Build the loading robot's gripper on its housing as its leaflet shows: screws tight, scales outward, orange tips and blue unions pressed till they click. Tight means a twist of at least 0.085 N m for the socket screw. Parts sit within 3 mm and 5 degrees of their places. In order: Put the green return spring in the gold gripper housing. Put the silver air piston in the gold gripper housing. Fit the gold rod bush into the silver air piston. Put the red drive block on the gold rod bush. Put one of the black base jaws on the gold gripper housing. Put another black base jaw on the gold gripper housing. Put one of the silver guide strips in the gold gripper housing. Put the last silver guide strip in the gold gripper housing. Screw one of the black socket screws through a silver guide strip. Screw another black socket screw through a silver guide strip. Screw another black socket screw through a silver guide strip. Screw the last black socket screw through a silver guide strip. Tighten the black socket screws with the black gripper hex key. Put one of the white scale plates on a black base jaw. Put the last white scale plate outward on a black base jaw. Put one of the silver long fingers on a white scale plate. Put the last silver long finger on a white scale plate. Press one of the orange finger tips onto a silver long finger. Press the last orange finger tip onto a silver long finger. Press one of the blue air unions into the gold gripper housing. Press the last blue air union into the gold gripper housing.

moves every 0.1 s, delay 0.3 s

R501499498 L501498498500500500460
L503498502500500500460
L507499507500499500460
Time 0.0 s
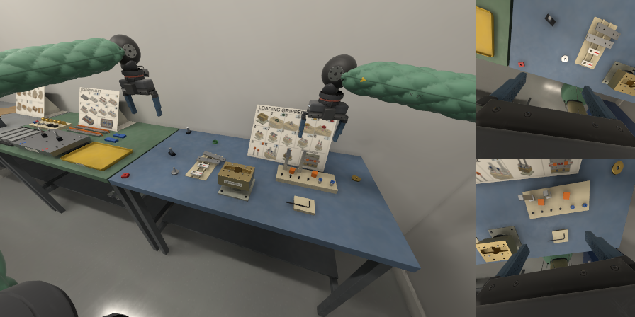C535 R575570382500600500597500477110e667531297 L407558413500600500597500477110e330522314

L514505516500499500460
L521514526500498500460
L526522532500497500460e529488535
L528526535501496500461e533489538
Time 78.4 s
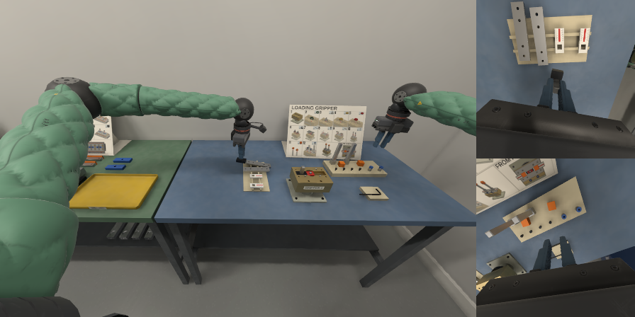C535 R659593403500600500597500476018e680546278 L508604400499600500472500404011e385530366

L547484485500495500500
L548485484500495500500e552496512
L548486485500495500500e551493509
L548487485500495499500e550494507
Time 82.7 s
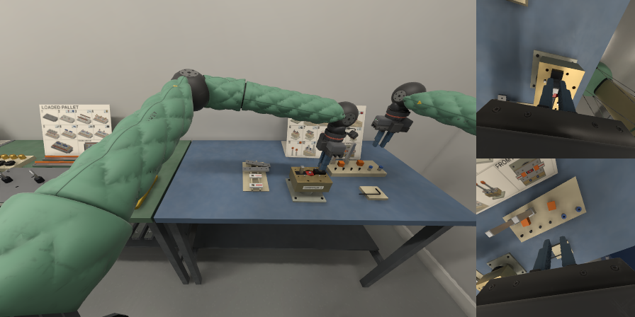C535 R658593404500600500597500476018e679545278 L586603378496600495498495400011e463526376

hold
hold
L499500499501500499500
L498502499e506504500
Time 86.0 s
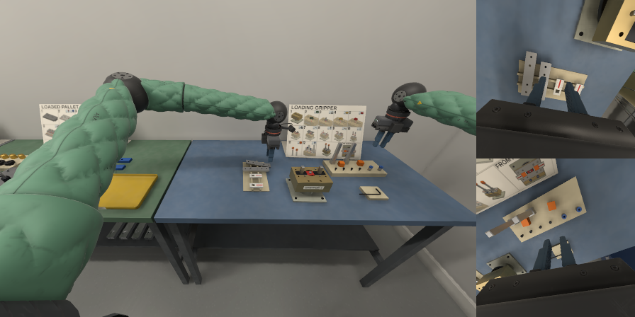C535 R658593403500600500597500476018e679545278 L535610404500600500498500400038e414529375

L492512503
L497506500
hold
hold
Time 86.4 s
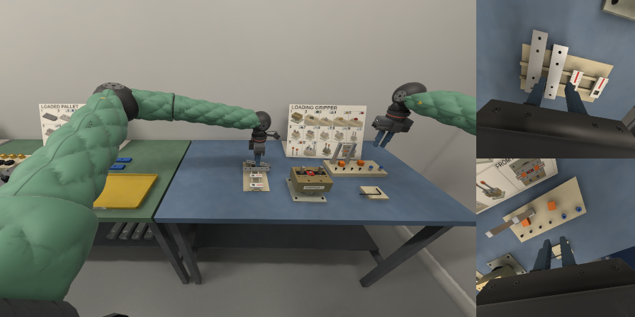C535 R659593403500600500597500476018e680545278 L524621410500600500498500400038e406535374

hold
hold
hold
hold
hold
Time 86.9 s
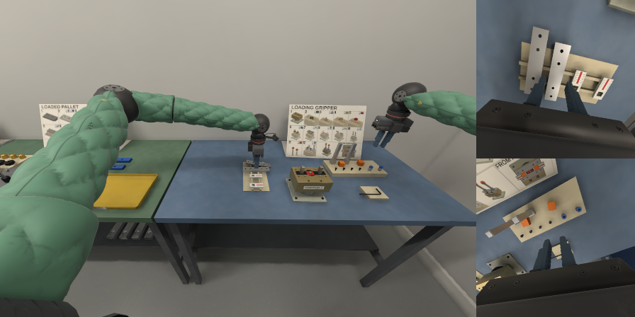C535 R658593403500600500597500476018e680545278 L523623410500600500498500400038e405536374

hold
L500499499
hold
hold
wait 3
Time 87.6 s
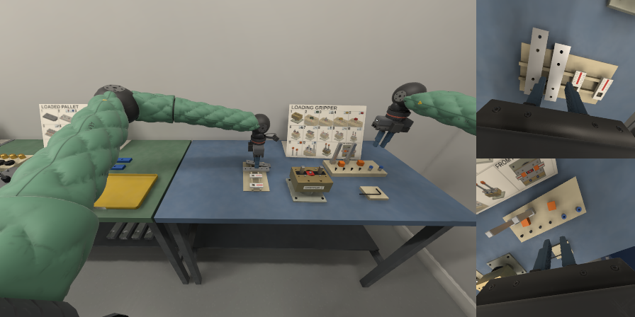C535 R658593403500600500597500476018e679545278 L524623410500600500498500400038e406536375

hold
L499506500500499499500
L500513500500498499500
L499515499
L499511499
L499507499
L499503499
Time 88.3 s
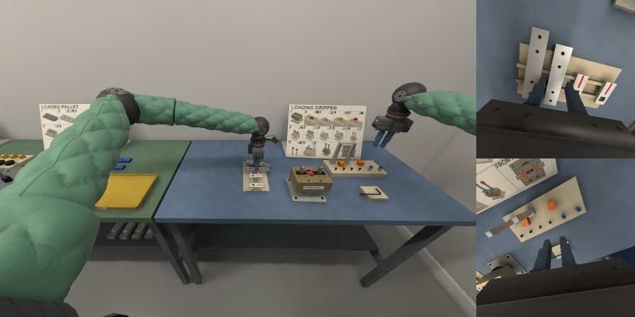C535 R658593403500600500597500476018e679545278 L524627410500600500500500400038e406538375

hold
L499499499
hold
hold
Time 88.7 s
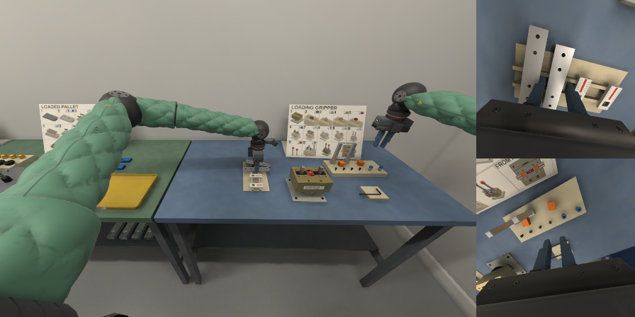C535 R658593403500600500597500476018e679545278 L524630410500600500500500400038e406540375

L499499500500500500462
hold
hold
hold
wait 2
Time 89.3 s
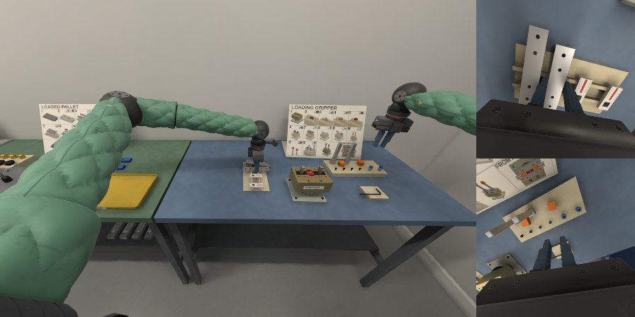C535 R658593403500600500597500476018e679545278 L524631410500600500500500400029e406541375

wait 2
L499492499e505498501
L499484498
L502472497
L506463494
L514458488e514482501
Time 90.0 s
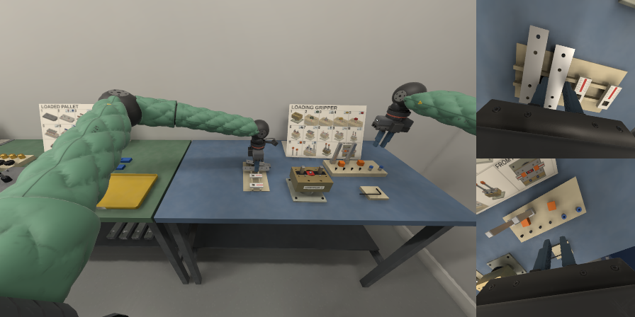C535 R658593403500600500597500476018e680545278 L524629410500600500500500400030e406539375

L521460482
L528463478
L531469476
L534472474500501500500e534488504
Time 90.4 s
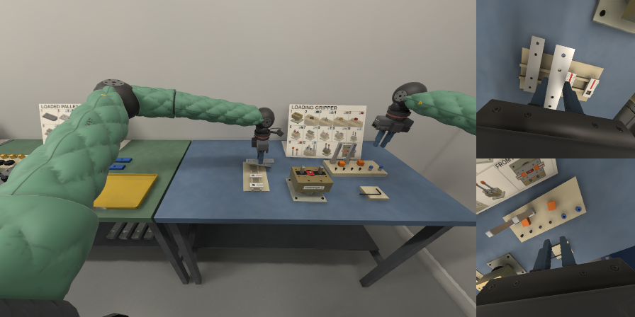C535 R659593403500600500597500476018e680546278 L529614406500600500500500400030e408532374

L535476473e536489504
L537479471e539492504
L536482471e539494503
L538485470e542495502
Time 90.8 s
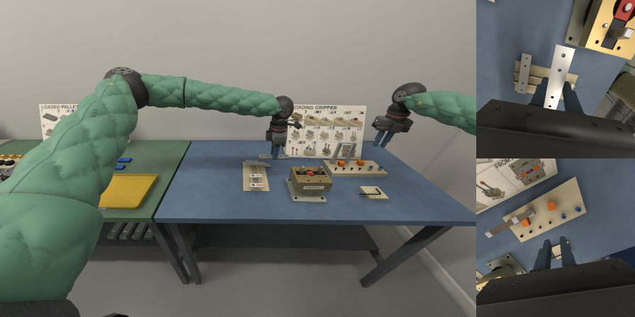C535 R658593403500600500597500476018e679545278 L543601396500600500499500400030e418525375

L539488470e543498502
L539494470500501500500e544503502
L537500471e543505501
L529511477e536512502
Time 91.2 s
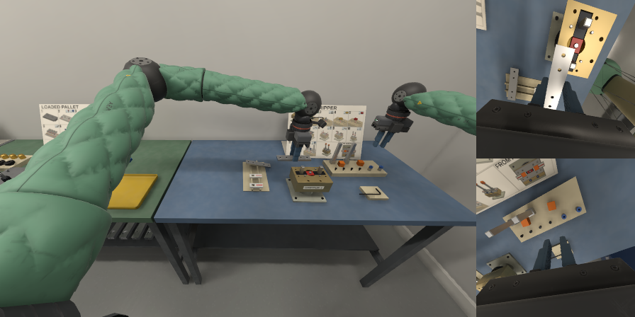C535 R658593403500600500597500476018e679545278 L560594383500600500499500400030e433519376

L518520485e526517503
L507521492e516516503
L500513497
L498505499
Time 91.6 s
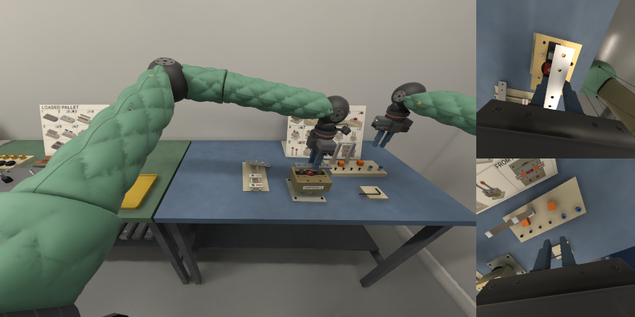C535 R658593404500600500597500476018e678546278 L575598373499600500498500400030e448519376

hold
hold
hold
hold
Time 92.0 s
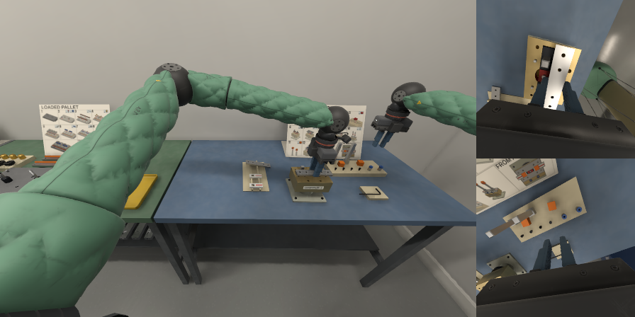C535 R658593403500600500597500476018e679545278 L576604371500600500498500400030e452522376

hold
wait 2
L498501500
L498503502500500499500
L499503502
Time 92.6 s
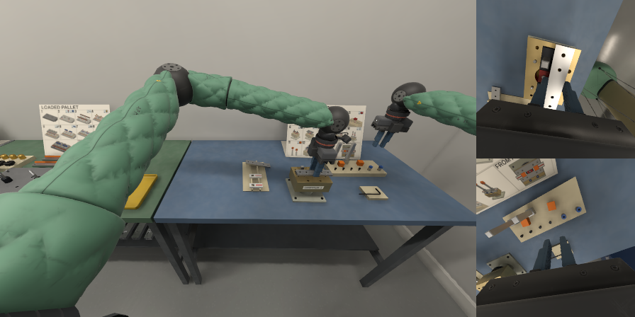C535 R658593404500600500597500476018e679545278 L576604371500600500498500400030e452522376

L499503500
L499503499
L499503499
hold
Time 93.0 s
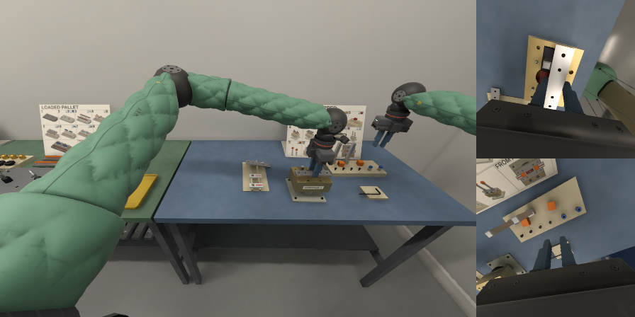C535 R658593404500600500597500476018e679545278 L576605372501600500498500400030e451524377

L499499499
hold
hold
L499498499500500500510
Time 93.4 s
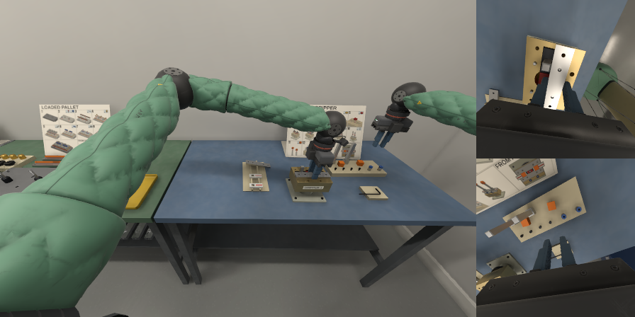C535 R658593403500600500597500476018e679545278 L576608372501600500498500400030e451525377

L499498499500500500506
hold
hold
hold
hold
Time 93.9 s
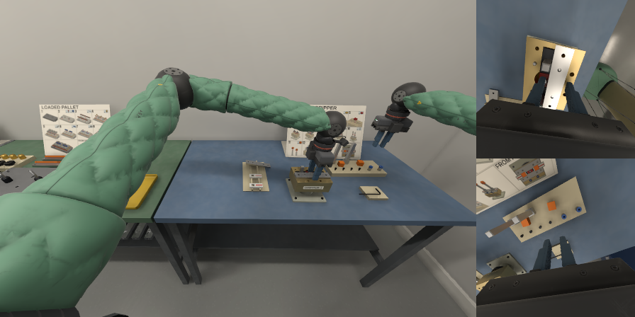C535 R658593404500600500597500476018e679545278 L576608372500600500498500400040e452525377

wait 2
L499492500
L499484502
L498474511500500501500e504493498
L495469523500500502500e505490497
L486477534500500503500
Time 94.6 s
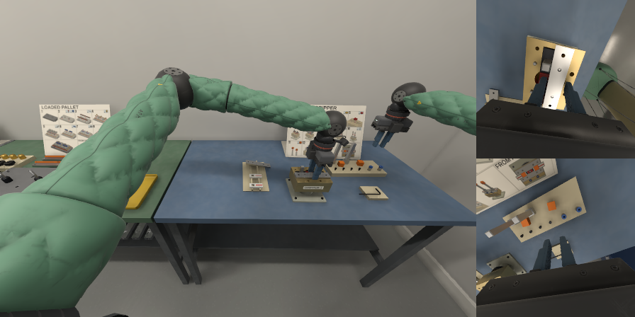C535 R658593404500600500597500476018e679545278 L576607372500600500498500400036e452525377

L475491541501500504500
L468502543501500504500
L464510542500500504500e488512504
L463515539500500505500e489511503
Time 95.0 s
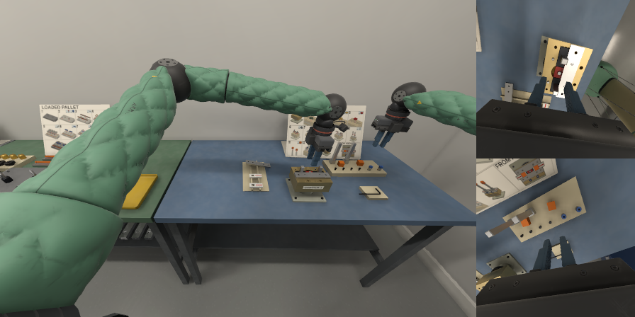C535 R658593404500600500597500476018e679545279 L574596382498600500498500400036e449520376

L464517535501500505500e491513503
L464520533501500505500e491518504
L462522533501500505500e490519504
L461525530500500504500e491519504
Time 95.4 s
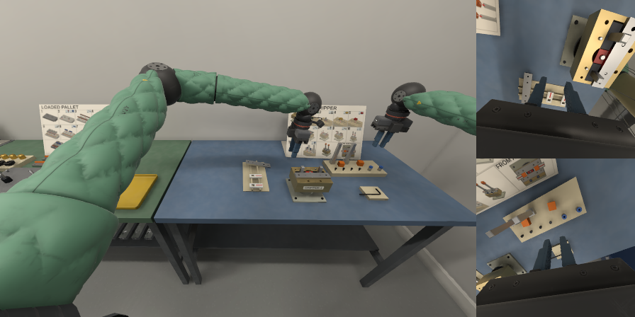C535 R658593404500600500597500476018e679545278 L561599399492600500498500400036e441522376

L461526527500499504500e491518503
L464526520501499503500e492517503
L466525514501500503500e490516502
L474519506
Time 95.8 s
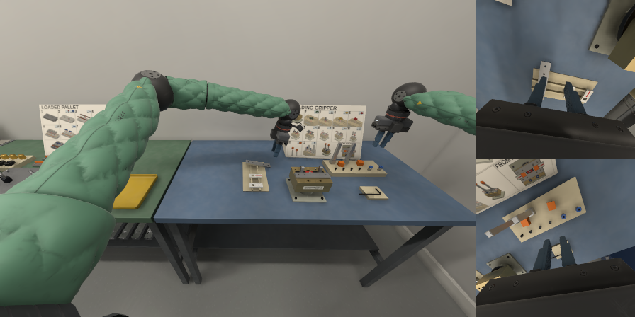C535 R658593403500600500597500476018e679545278 L543611415484599500498500400036e433528378

R499498499 L485511499
L492504498
L497500498500500501500
L499498499
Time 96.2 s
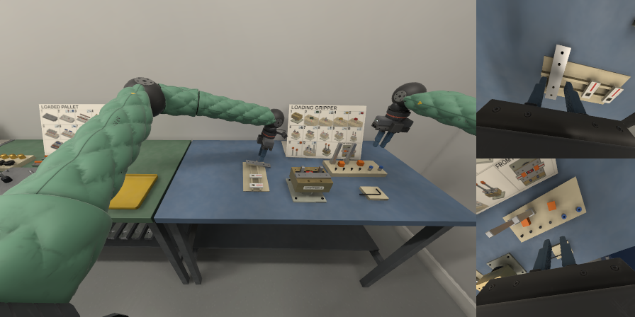C535 R658593403500600500597500476018e679545278 L531621422480598500498500400036e426532378

L500498499
L499500499500500500509
L499507499
L499513499
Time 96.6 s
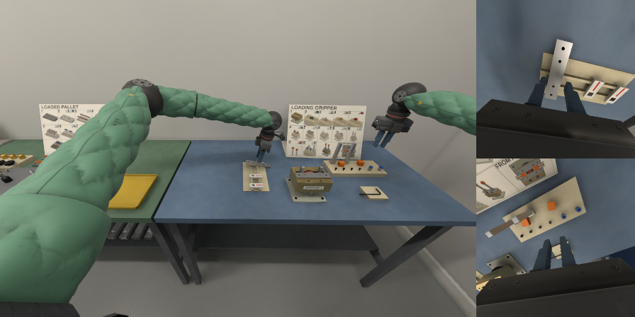C535 R658593403500600500597500476018e679545278 L528623422479598500498500400036e425533378

L499514499
L499512499
L499507499
L499503499
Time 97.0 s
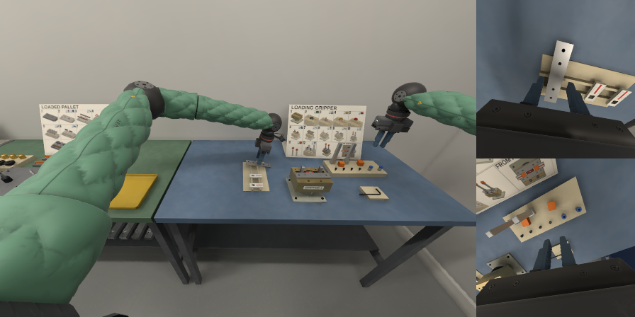C535 R658593403500600500597500476018e679545278 L528627422479598500498500400045e425535378

hold
hold
hold
L499499500500500500460
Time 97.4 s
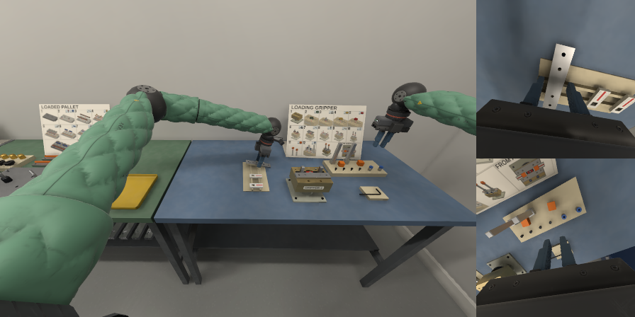C535 R658593403500600500597500476018e679545278 L528631422479598500498500400045e426537378

L499499500500500500460
L499498499500500500460
hold
L498498499500500500471
Le508502501
